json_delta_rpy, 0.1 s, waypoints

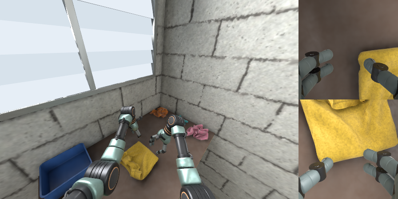R 566 -37 91, -5 48 -88, 80 55 25, 44, tips 0 -31 146, 12 30 147, -12 30 147. L 682 96 92, 17 -14 -97, -79 -62 -5, 45, tips 0 32 145, 12 -30 146, -12 -30 147. Base. Head 0 28. Camera 147 0 669, 88 0 -47, 0 -100 0

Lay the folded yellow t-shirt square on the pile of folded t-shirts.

{"right": {"position": {"x": -1.0, "y": -2.4, "z": -4.7}, "rotation": {"roll": -1.1, "pitch": 8.2, "yaw": -14.8}, "grip": 0.36, "thumb": {"thumb_x": 0.0, "thumb_y": -0.8, "thumb_z": 0.0}, "index": {"index_x": 0.0, "index_y": 0.9, "index_z": 0.0}, "middle": {"middle_x": 0.0, "middle_y": 0.9, "middle_z": 0.0}}, "left": {"position": {"x": -2.1, "y": -8.6, "z": -6.4}, "rotation": {"roll": 3.8, "pitch": 1.3, "yaw": -16.1}, "thumb": {"thumb_x": 0.0, "thumb_y": 0.7, "thumb_z": 0.0}, "index": {"index_x": 0.0, "index_y": -0.8, "index_z": 0.0}, "middle": {"middle_x": 0.0, "middle_y": -0.7, "middle_z": 0.0}}, "base": {"forward": -0.8, "left": 0.5, "turn_left": 0.0}, "head": {"pan": 0.0, "tilt": 0.1}}
